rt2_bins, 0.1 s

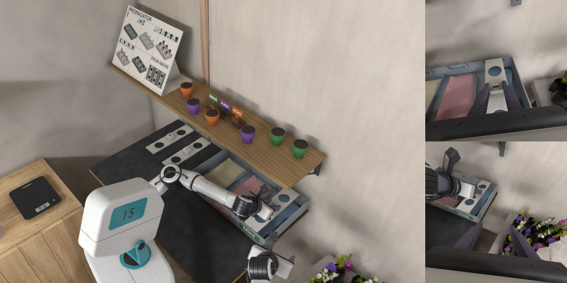R 483 -251 1058, 65 28 -71, 38 -92 0, 77. L 658 -38 973, 76 11 -64, 14 -99 0, 36. Base. Camera -77 -660 2153, 43 61 -66, 82 -57 -1

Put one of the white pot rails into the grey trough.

0 128 128 128 128 128 128 102 128 128 127 128 128 128 255 128 128 128
